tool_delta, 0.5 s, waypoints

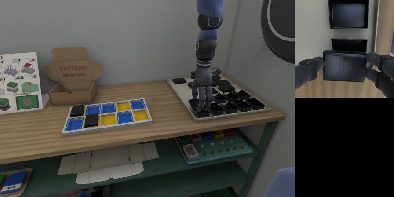R 229 433 719, 0 100 1, 12 1 -99, 72, tips 0 -47 176, 15 47 178, -15 47 178. Base. Camera 498, -1 49 87, 100 2 0

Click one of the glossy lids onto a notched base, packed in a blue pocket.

R498506501499500497486t500527494i500478497m500478497
